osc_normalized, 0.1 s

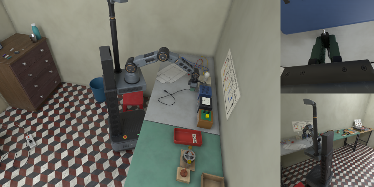R 604 -228 46, 6 -3 -100, -45 -90 0, 13. Base. Camera -175 -1352 1195, 17 71 -69, 97 -22 1

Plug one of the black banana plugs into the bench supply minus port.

[0.009, -0.012, 0.000, 0.003, 0.009, -0.007, 1.00, 0.000, 0.000, 0.000]
